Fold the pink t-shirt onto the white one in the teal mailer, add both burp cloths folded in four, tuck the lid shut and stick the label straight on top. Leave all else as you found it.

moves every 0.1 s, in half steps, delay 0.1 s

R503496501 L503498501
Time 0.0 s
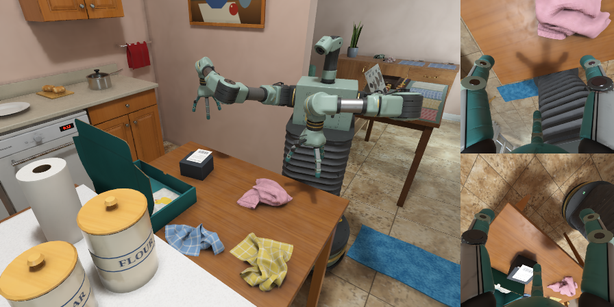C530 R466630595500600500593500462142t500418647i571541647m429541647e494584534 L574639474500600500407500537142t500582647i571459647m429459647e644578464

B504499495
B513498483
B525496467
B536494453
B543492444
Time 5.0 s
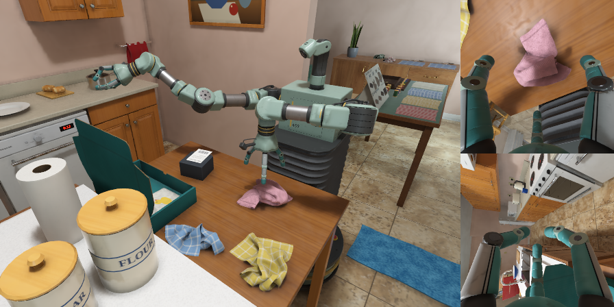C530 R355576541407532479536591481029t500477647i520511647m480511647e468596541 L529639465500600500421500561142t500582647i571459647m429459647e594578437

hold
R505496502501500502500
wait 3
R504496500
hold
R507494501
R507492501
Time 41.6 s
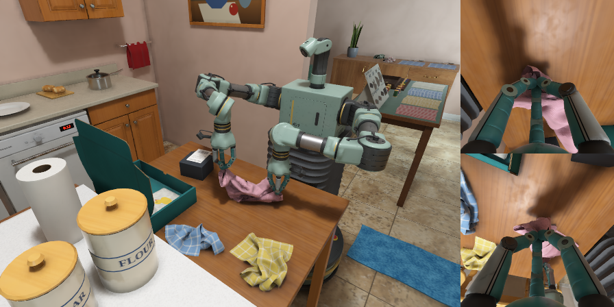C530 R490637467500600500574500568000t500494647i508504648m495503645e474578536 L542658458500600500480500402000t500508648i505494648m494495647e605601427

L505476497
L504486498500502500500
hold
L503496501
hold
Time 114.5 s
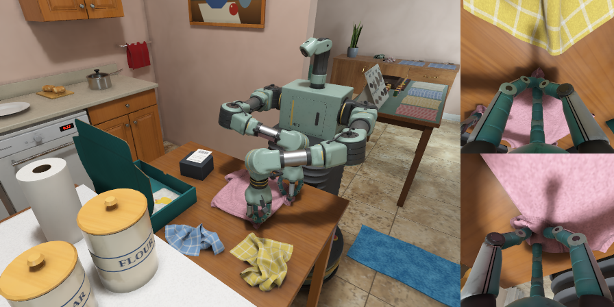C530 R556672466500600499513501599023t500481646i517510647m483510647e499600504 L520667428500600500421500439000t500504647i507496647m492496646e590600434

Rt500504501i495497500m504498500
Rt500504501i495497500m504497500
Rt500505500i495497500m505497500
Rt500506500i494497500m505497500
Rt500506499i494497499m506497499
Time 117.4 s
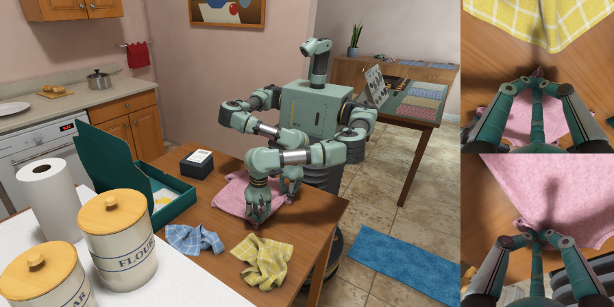C530 R556669466500600500514500599003t500491647i508504648m491505647e498598504 L520666428500600500419500441000t500504647i507496647m492496646e590599434

R489454510 L494474510500514500500
R484454513 L490476512500516500500
R480456514 L488480513500518500500
R475460517 L486482516500520500500
R474464520 L484484517498520501500
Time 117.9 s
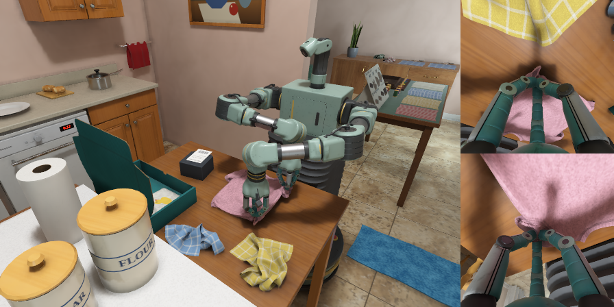C530 R553660468500600500514500599003t500491647i508504648m491505647e496592507 L518662430500600500413500450000t500504647i507496647m492496646e588596435

R471468523 L484486517498520501500
R471472526 L484488517500520500500
R467476528 L484490517500520500500
R467482528 L482492518500520500500
R470486524 L486494516500516500500
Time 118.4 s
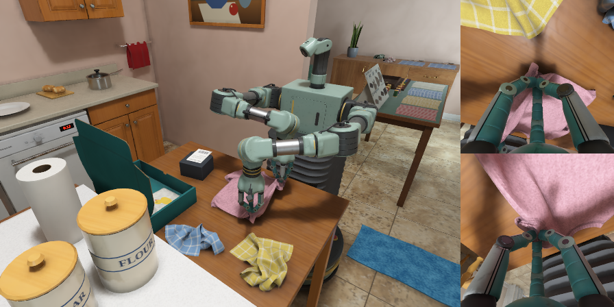C530 R547655473500600500514500599003t500491647i508504648m491505647e490588512 L514660433500600500407500463000t500504647i507496647m493496646e585595438

R477490521 L488494513500512500500
R487492513 L494496510500508500500
hold
hold
hold
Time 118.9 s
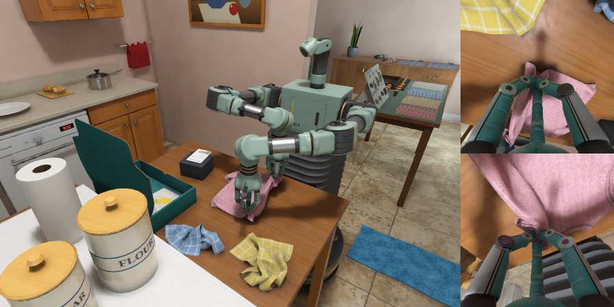C530 R543653476500600500513500599003t500491647i508504648m491505647e486586516 L512659435500600500405500470000t500504647i507496647m493496646e582594440

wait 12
R496498506 L497498504500502500500
R489500510 L495498507500506500500
R481502516 L488498513500510500500
R475506521 L484500517500512500500
R470508524 L480502519498514501500
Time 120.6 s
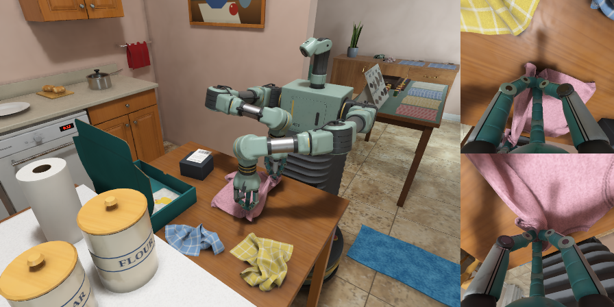C530 R541654477500600500513500599003t500491647i508504648m491505647e485586517 L511659436500600500404500473000t500504647i507496647m493496646e581594440

R468512525 L479504520498514501500
R470514524 L479504520500516500500
R471516523 L479506520500516500500
R471516523 L480508519500516500500m535520467
R473520522 L480510519500514500500
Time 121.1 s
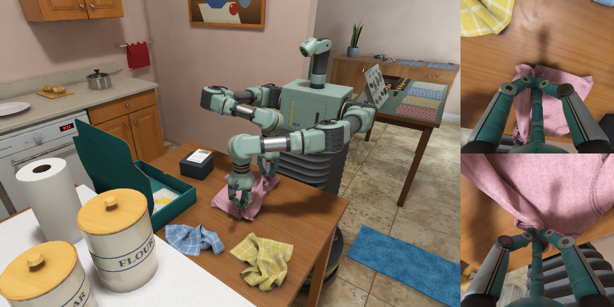C530 R534657482500600500513500599003t500491647i508504648m491505647e480588523 L506661439500600500401500484000t500504647i507496647m493496646e577595444

R475522521 L482512518500512500500
R479526520 L482516518500512500500
R479528517 L484520517499510503500
R482530513 L485522514499510503500
R486528512 L488520513500508500500
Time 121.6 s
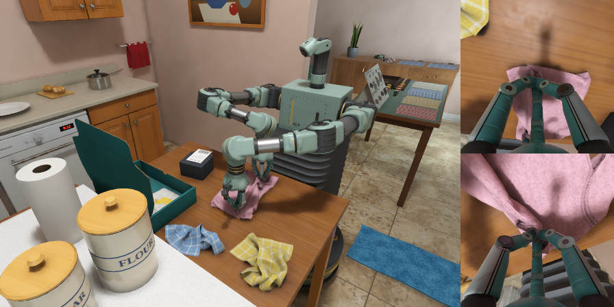C530 R529662486500600500513500599003t500491647i508504648m491505647e475591528 L502664443500600500400500492000t500504647i507496647m493496646e572597448

R491522509 L491514509500506500500
R496512506 L496508506
hold
hold
hold
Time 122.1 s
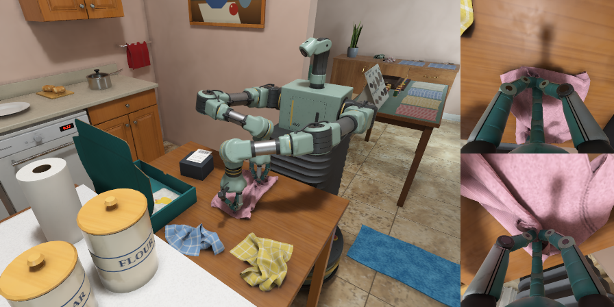C530 R527666487500600500513500599003t500491647i508504648m491505647e473594530 L500667444500600500400500496000t500504647i507496647m493496646e570600450

hold
hold
hold
L505496502
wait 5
Rm537479465
Rt500526482i468482471m531482472 Lt500477483i470517473m529517474
Rt500508493i487493488m513493489 Lt500496493i489506489m511506490
Rt500490499i507504498m493504498 Lt500515499i509495498m492495499
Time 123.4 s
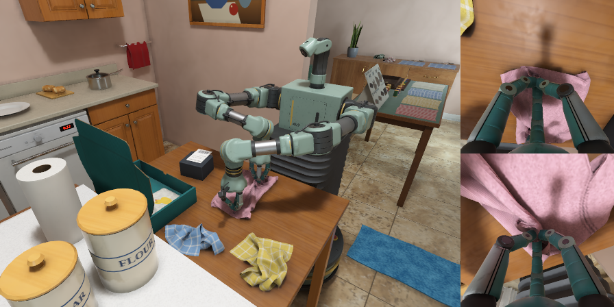C530 R527666487500600500513500599003t500491647i508505648m491505647e473594530 L500667444500600500400500496000t500504646i507497647m492496646e570600449

Rt500485500i513507499m488507500 Lt500517500i514491500m487491501
Rt500484501i514509500m486509501 Lt500520502i516489502m485489502
Rt500491501i510506501m491506501 Lt500510501i510493502m490494502
Rt500498500i504502500m497502500 Lt500503501i503498501m497498501
Rt500502500i500500501
